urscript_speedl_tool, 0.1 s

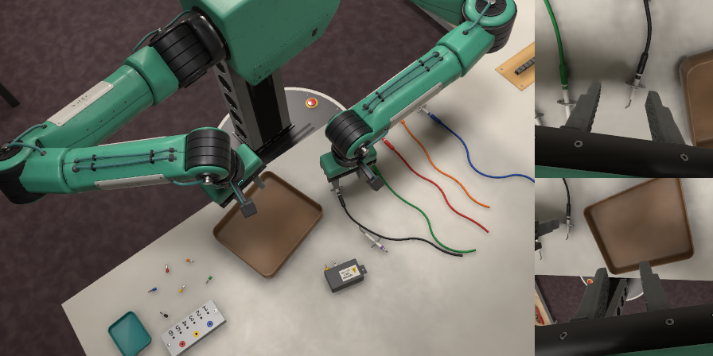R -160 948 453, 18 98 13, -75 22 -62, 34. L 34 1103 546, -1 100 5, -93 0 -37, 50. Camera 1983, -12 89 45, 99 13 0

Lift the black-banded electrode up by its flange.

speedl(in_tool([0.006, -0.008, 0.001, 0.00, 0.00, 0.00]), a=5) # right
rq_move(177) # right
speedl(in_tool([-0.031, 0.052, 0.026, 0.02, -0.06, 0.09]), a=5) # left
rq_move(140) # left
